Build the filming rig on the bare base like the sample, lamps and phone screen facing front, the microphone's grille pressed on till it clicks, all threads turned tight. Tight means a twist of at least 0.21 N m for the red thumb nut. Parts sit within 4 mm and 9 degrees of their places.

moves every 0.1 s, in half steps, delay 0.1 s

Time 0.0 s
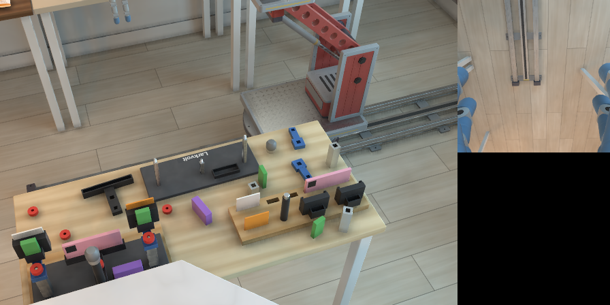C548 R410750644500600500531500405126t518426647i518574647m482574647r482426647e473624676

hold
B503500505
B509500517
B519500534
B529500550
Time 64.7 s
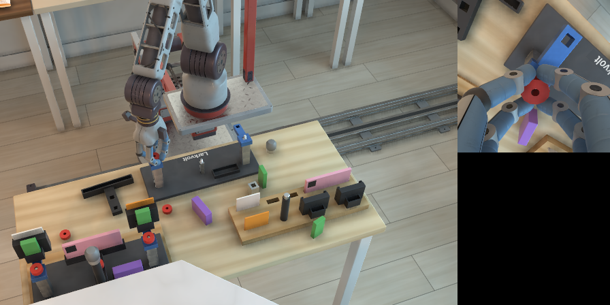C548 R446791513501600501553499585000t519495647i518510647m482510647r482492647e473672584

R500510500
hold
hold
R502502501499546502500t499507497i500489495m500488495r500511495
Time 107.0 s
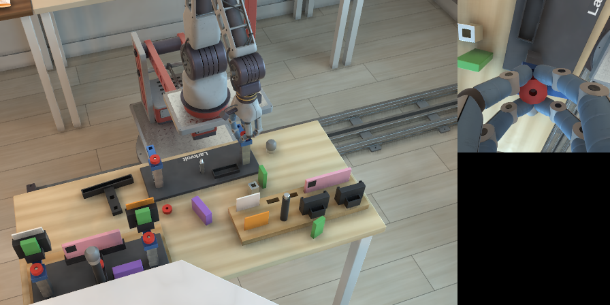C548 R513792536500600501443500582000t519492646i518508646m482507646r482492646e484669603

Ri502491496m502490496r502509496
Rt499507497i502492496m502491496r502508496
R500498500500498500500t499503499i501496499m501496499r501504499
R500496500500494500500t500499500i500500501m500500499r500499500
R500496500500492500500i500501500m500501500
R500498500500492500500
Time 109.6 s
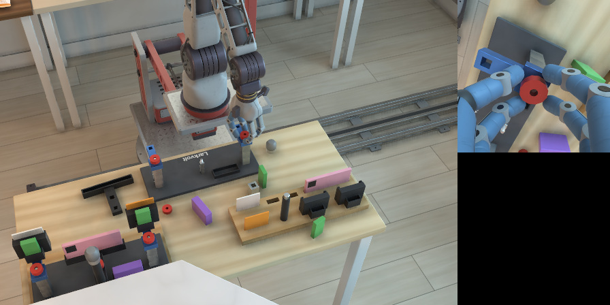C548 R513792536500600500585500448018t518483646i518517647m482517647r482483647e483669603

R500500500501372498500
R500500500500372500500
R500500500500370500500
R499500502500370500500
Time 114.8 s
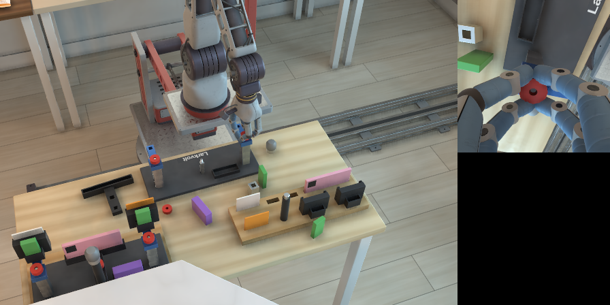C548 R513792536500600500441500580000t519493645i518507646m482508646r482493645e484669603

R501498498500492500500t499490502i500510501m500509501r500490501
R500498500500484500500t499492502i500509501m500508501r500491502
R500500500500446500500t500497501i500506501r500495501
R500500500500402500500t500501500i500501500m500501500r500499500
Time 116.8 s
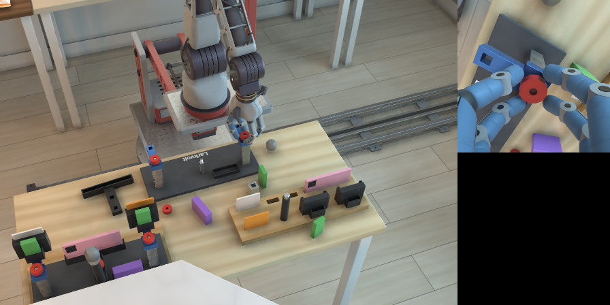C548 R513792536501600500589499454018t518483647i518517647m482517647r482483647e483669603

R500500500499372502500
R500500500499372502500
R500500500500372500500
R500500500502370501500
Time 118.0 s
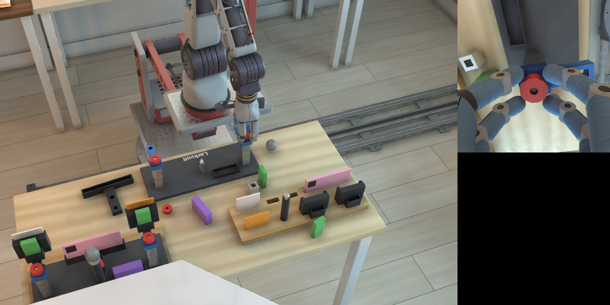C548 R513792536500600500480500598018t518483647i518517647m482517647r482483647e484669603

R499500502500504500500t500503500i500498500m500498500r500502500
R499500502500506500500t500506500i500495500m500495500r500505500
R500500500500508500500t500506500i500495500m500495500r500505500
R500500500500508500500t500506500i500495500m500495500r500505500
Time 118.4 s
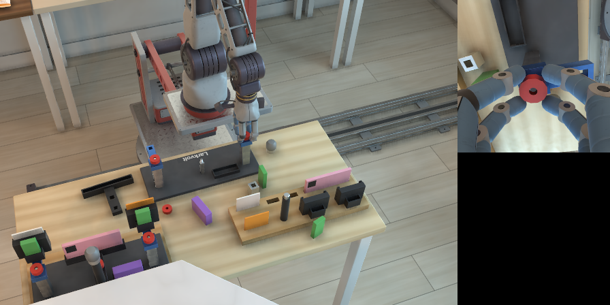C548 R513792536500600500483500598011t518487647i518514647m482514647r482486647e483669603

R500500500500508500500t500501500i500495500m500495500r500505500
R500500500500514500500t500500499i500494500m500495500r500505500
R500500500500554500500i500494500m500499500r500506500
R500500500500598500500i500493499r500507499
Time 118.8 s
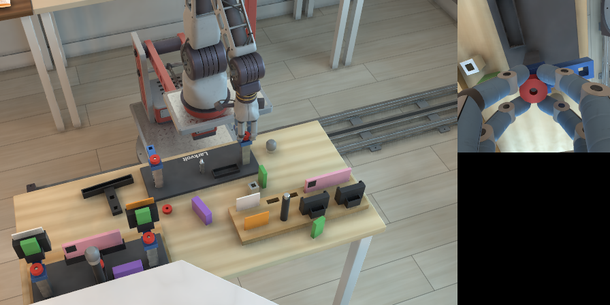C548 R513792536500600500492500600006t518488647i518510648m482511647r482489647e483669603

R500502500500622500500t500506498i500494497m500493497r500506497
R500502500500628500500t500510496i500490494m500486494r500511494
R500502500500628500500t500512495i500485492m500482492r500515492
R500500500500630500500
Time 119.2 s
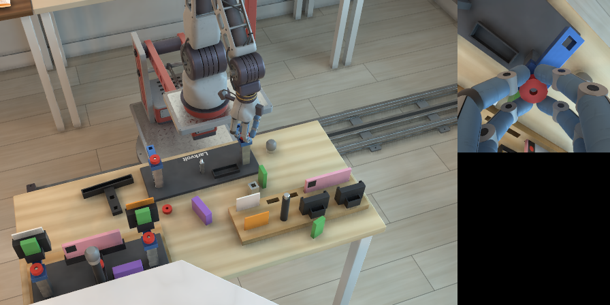C548 R513792536500600500568500573001t519491646i518508646m482509646r482492647e484669603

R500500500500630500500m500486493
R500498500500630500500r500514493
R500498500500628500500
R499498502500628500500
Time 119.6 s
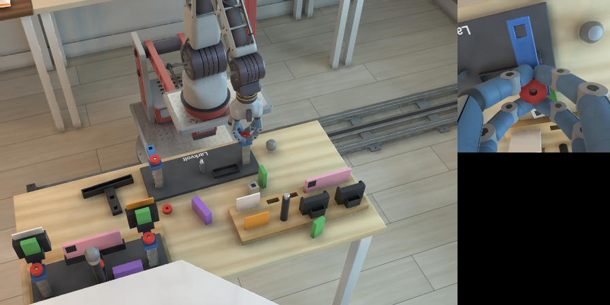C548 R513792536500600500600500493000t519493645i518507646m482507646r482492646e484669603

R499498502500628500500
R499498502498630499500
R499498502498630499500
R499498502501628498500
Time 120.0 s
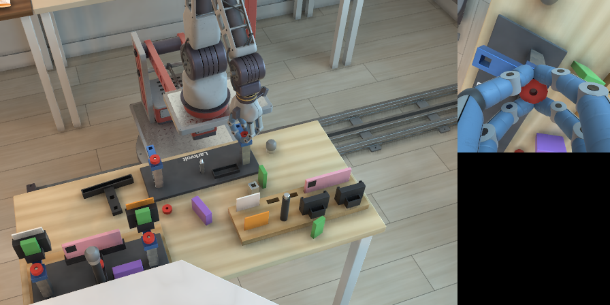C548 R513792536500600500557500418000t519493645i518507646m482507646r482493646e483669603

R500500500501628498500
R500500500500630500500
R502498501500630500500
R502498501500628500500
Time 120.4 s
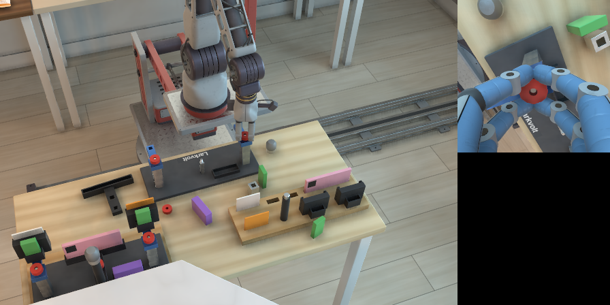C548 R513792536500600500472500404000t519493645i518507646m482507646r482493646e484669603

R500498500500628500500
R500498500500630500500
R500498500500630500500
R502498501498628499500
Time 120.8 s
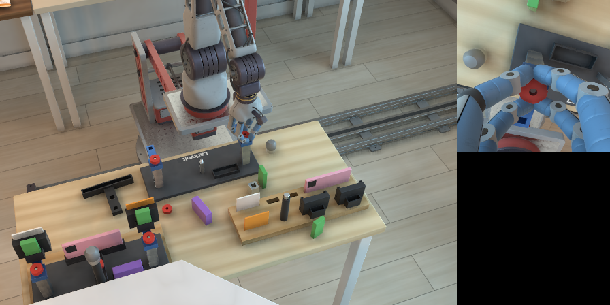C548 R513792536500600500413500451000t519493645i518507646m482507646r482493646e484669603

R502498501498628499500
R500498500500630500500
R500500500501630498500
R500500500500620500500
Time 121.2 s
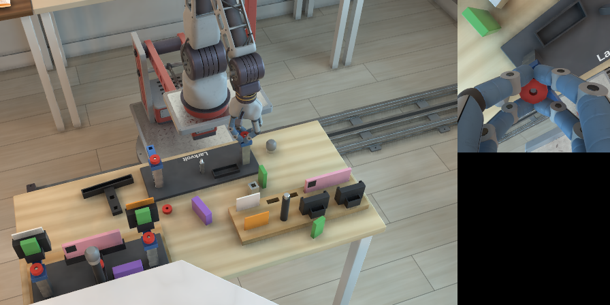C548 R513792536500600500412500547000t519493645i518507646m482507645r482493646e484669603

R500498500500580500500
hold
hold
R501498498500500500500
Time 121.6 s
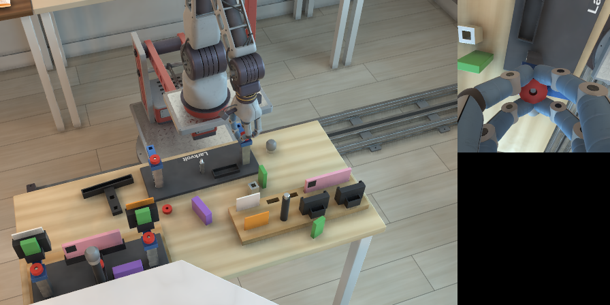C548 R513792536500600500442500582000t519493645i518507646m482507645r482493646e484669603

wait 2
R500498500500498500500t499506497i500488494m500489495r500512494
R500498500500494500500t499499499i500497497m500497498r500503497
R500498500500492500500t499492501i500506500m500507500r500494500
R501498498500492500500t499490502i500509501m500510501r500491501
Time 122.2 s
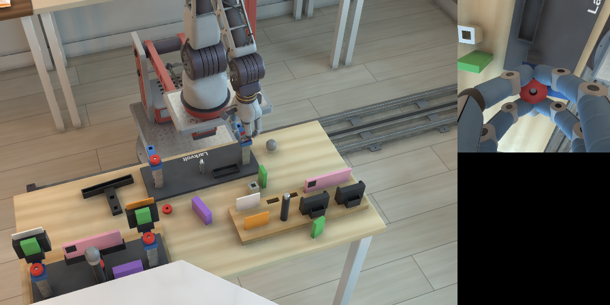C548 R513792536500600500441500580000t519492645i518508646m482507645r482491646e484669603

R501498498500492500500t499490502i500510501m500510501r500491501
R500498500500484500500i500508501m500508501r500493501
R499500502500446500500t500499500i500503500m500503500r500498500
R499500502500404500500t500501500m500500501
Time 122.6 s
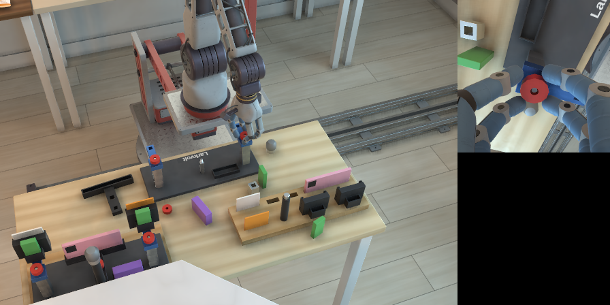C548 R513792536500600500433500574021t518482647i518518647m482518646r482482647e484669603

R500500500500378500500i500499500m500499500r500501500
R500500500500372500500i500499500
R500500500500372500500m500499500
R500500500500372500500i500499500
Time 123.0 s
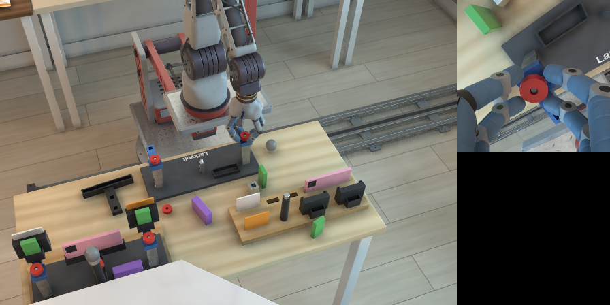C548 R513792536500600500400500501019t518483647i518518647m482517647r482483647e484669603

R500500500500372500500
R500500500500370500500
R500500500500370500500
R500500500500372500500
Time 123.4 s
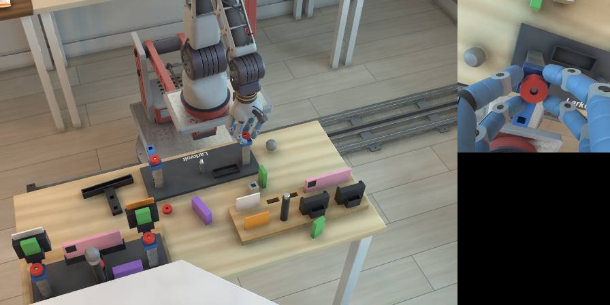C548 R513792536501600500437500423018t518483647i518517647m482517647r482483647e484669603

R500500500500372500500
R500500500500372500500
R500500500500372500500
R500500500500372500500
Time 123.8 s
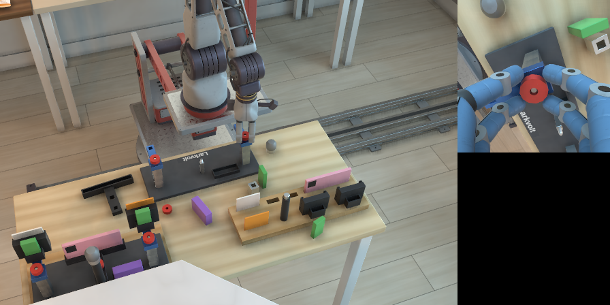C548 R513792536501600500509500400018t518483647i518517647m482517647r482483647e484669603

R500500500500370500500
R500500500500370500500
R500500500500372500500
R500500500500372500500
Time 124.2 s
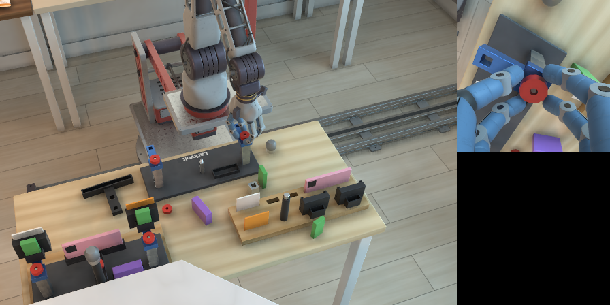C548 R513792536501600500583499445018t518483647i518517647m482517647r482483647e484669603

R500500500499372502500
R500500500499370502500
R500500500500370500500
R500500500500372500500
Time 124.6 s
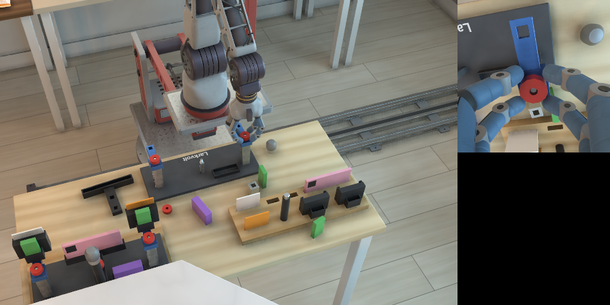C548 R513792536500600500591500540018t518483647i518517647m482517647r482483647e484669603

R500500500500372500500
R500500500500372500500
R500500500500372500500
R500500500500380500500
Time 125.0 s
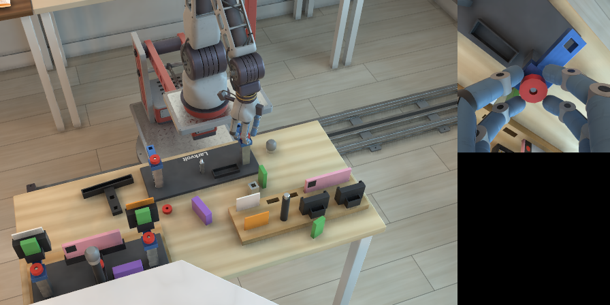C548 R513792536501600500527499596018t518483647i518517647m482517647r482483647e484669603

R500500500500420500500
R500500500500466500500
R500500500
hold
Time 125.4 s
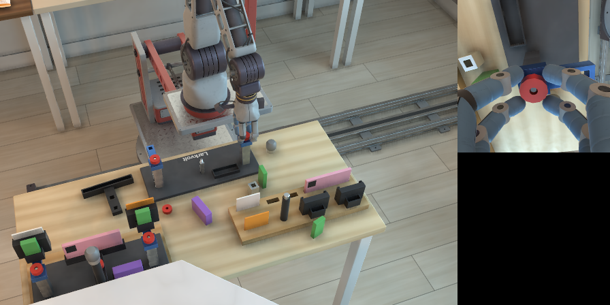C548 R513792536501600500480500598018t518483647i518517647m482517647r482483647e484669603

hold
R500500500500504500500t500504500i500497500m500496500r500503500
R500500500499506502500t500505500i500495500m500495500r500505500
R500500500499506502500t500505500i500495500m500494500r500505500
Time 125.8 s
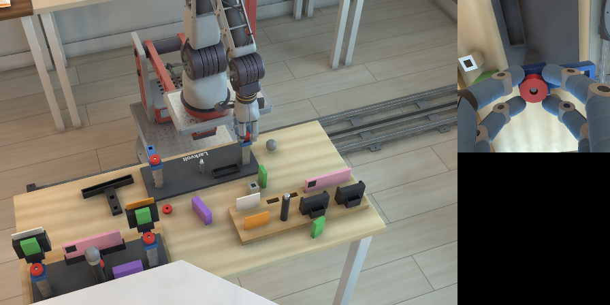C548 R513792536501600500482500598015t518485647i518516647m482515647r482484647e484669603

R500500500500508500500t500505500i500495500m500494500r500505500
R500500500500508500500t500505500i500495500m500494500r500505500
R500500500500514500500t500500499i500500499m500499500r500505500
R500502500500548500500t500504498i500494498m500493497r500505498
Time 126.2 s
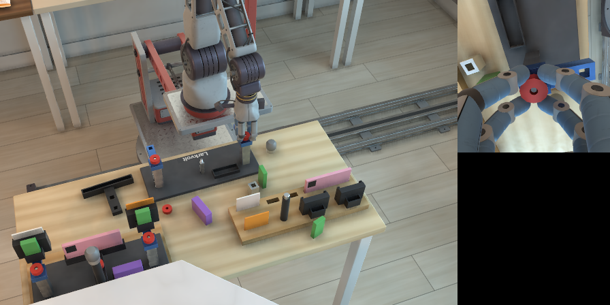C548 R513792536500600500487500599007t518489648i518512647m482511648r482489647e484669603

R500502500500588500500t500509496i500489495m500488494r500510495
R500500500500610500500
R500500500500614500500
R500498500498614499500
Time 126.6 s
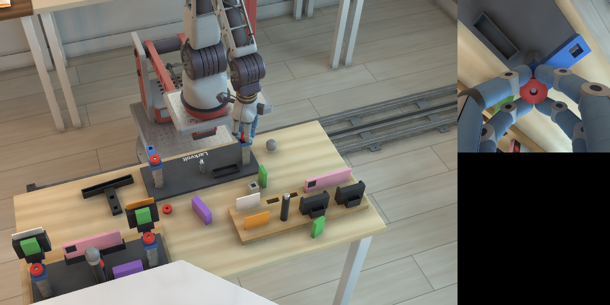C548 R513792536500600500553500585001t519491646i518509646m482508646r482492646e484669603

R500498500498614499500i500491496m500490496r500508496
R500498500500614500500i500492496m500491496
R500498500501616498500
R500498500501616498500i500491496
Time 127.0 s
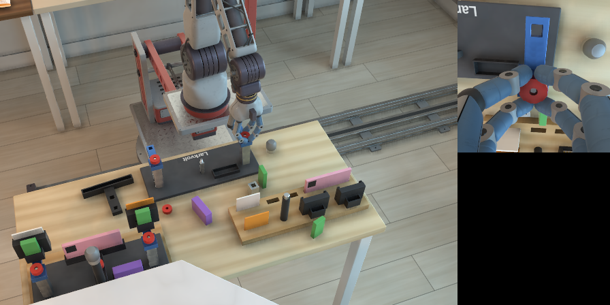C548 R513792536500600500598500522001t519491646i518508645m482508646r482492646e484669603

R500498500500614500500i500492497
R500498500500614500500
R500498500500614500500
R499498502498616499500
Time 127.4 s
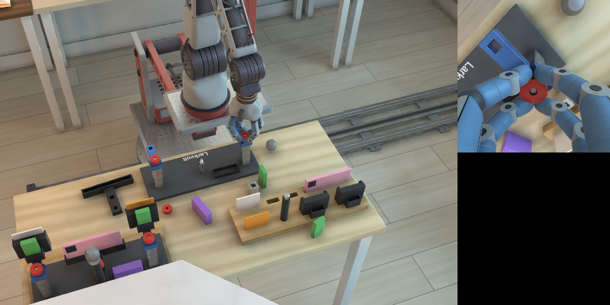C548 R513792536500600500584500446001t519491646i518509646m482508646r482492646e484669602

R500498500500614500500
R500498500500602500500
R500498500500588500500i500491496m500489495r500509496
R500498500498580499500i500493497m500491496r500507497
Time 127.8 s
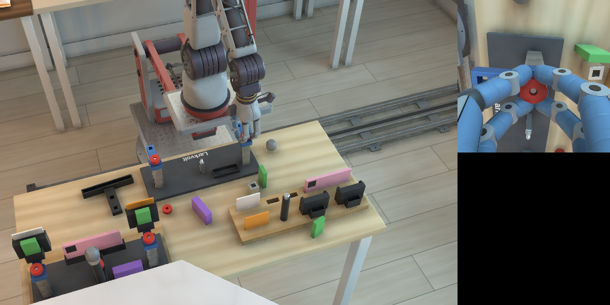C548 R513793536500600500528500404000t519491646i518508645m482508646r482492645e484669602

R500498500500576500500i500491496m500489495r500508496
R500500500500478500500t500507497r500508496
hold
Rr500509496
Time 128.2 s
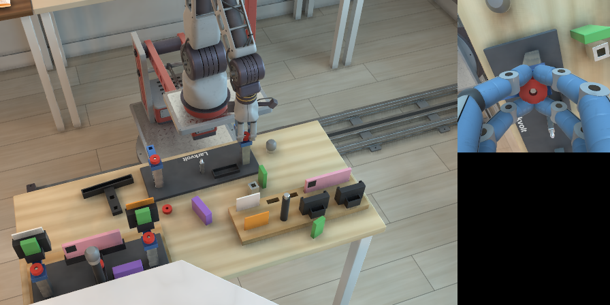C548 R513793536501600500521500402000t519493646i518508646m482506645r482491645e484669602

hold
hold
R502498501500534500500t499506497i500488494m500490495r500512495
R502496501502566501500i500487494m500489495
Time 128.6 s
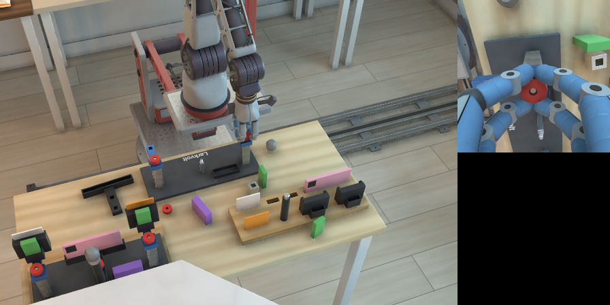C548 R513793536501600500518500402000t520493645i518508646m482506645r482492645e484669603

R502496501502584501500
R502498501500580500500i500489495m500487494r500511495
R500498503500554500500t499508496i500489495m500486493r500511495
R502496501500524500500
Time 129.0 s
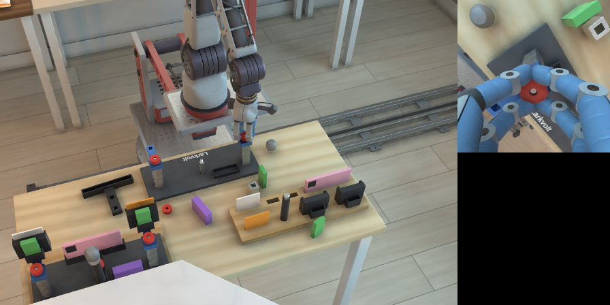C548 R513793536500600500469500405000t519493645i518505645m482508646r482495644e484669602

hold
hold
R502496501498528499500
R502496501498550499500
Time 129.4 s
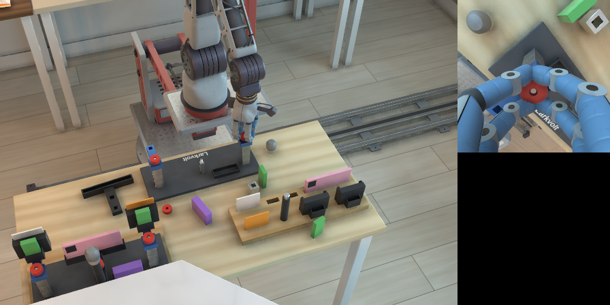C548 R513793536500600500462500408000t519494645i518504645m482508646r482496645e484669602

R502496501500544500500
hold
hold
hold
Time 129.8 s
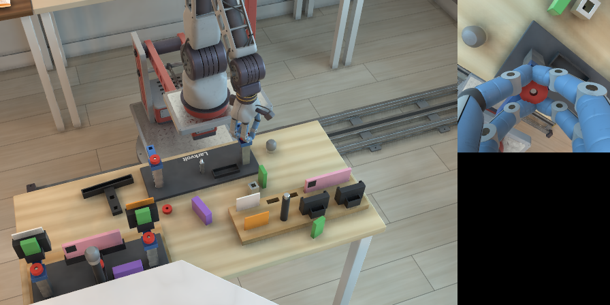C548 R513793536500600500446500416000t519494645i518504645m482508646r482496644e484669602

R500500500500500500500
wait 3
R500500500500500500500
hold
hold
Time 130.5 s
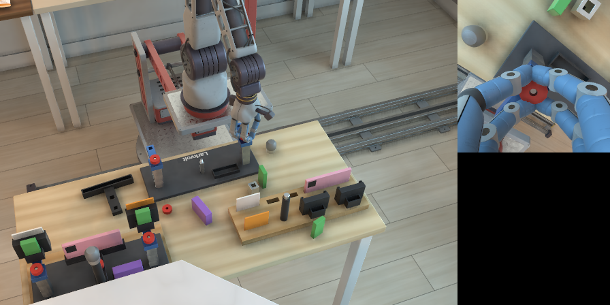C548 R513793536500600500447500415000t519494645i518504644m482508646r482496644e484669602

Rt499505496i500492495
Rt499505497i500493496m500487494r500508496
R502496501t499499499i500500499m500493497r500502498
R502494501500500497500t499490502i500511502m500505500r500492501
Rt499485502i500518503m500511501r500485502
Rt499486502i500518503m500512501r500484503
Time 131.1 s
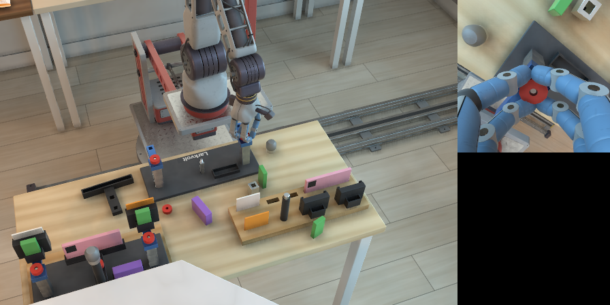C548 R513792536501600500448501415009t519485646i518509645m482512646r482492644e484669603

Ri500516503m500510501r500485503
Rt500499500i500505500m500504500r500494501
Rt500499500i500502500m500503500r500497500
R502490501m500501500
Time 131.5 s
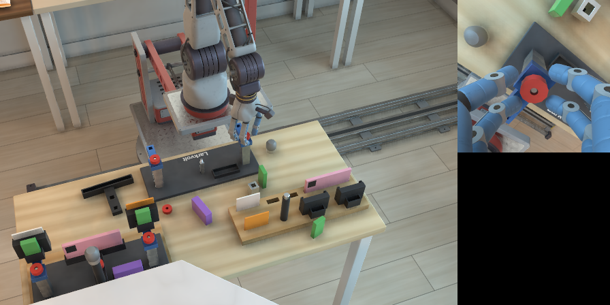C548 R513792536501600500447501415029t518478646i518523647m482521647r482478647e483669603

R502472501i500499500
R513460493500496500500t500501500
R529462482500492500500
R557474467500484500500r500501500
